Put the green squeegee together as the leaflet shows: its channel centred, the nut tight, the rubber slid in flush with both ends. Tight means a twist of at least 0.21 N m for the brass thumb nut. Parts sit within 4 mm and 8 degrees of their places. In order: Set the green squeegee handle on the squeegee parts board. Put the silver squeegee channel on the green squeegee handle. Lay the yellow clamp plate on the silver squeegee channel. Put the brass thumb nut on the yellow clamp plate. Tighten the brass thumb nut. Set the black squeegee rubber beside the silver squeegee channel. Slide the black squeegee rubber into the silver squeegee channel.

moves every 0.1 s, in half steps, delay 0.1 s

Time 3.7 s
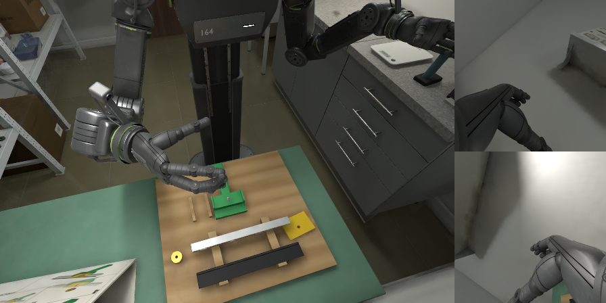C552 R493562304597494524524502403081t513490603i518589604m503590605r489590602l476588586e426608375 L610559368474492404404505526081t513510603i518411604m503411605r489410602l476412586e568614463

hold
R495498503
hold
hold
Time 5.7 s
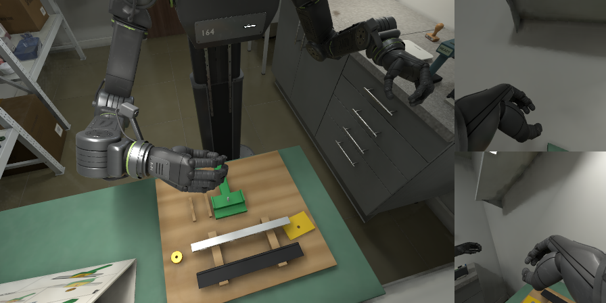C552 R493583314579545542559466427010t514534600i518553604m503559604r490562602l477564592e418604374 L589579348460549422426533559026t513479604i518441605m503439605r490438602l477436592e587607460

R501542525464478521500e467476491 L452538456527518466500
R501542525464478521500m500501500e472478491 L452540456527518466500
R502542527464478521500e481484495 L452542456528518468500
R502544527464480521500e485488497 L452546456528518468500
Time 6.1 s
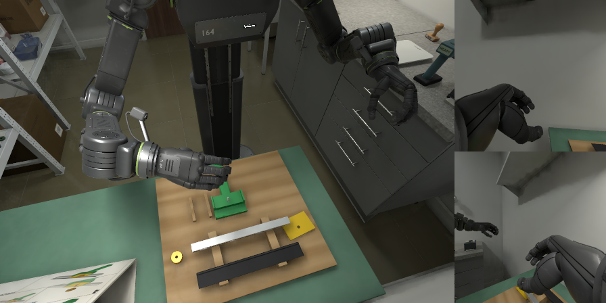C552 R493591318567563540572460444032t512517605i518562606m503562606r490562602l477564592e412600373 L581587340464568436440536571031t512482604i518439605m503438605r490438602l477436592e594604450

R502546527464480521500e476482495 L452548456528518468500
R502550527465480523500e476482495 L450548457527518466500
R502550527465478523500 L450548457527518466500
R503552529464478521500 L449548456527518466500
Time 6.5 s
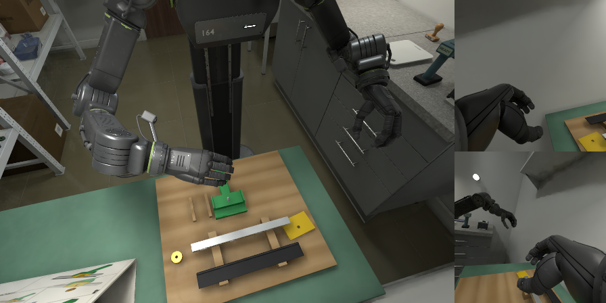C552 R493600322553579532583459462033t512517605i518562606m503562605r490562602l477564592e409597372 L573596333473583451455534583032t512483604i518438605m503438605r490438602l477436592e597603437

R503552529464478521500 L449550456528518468500
R503552529464480521500 L449550456526518469500
R503552529464480521500 L450550457526520469500
R501552530464478521500 L450550457525520467500
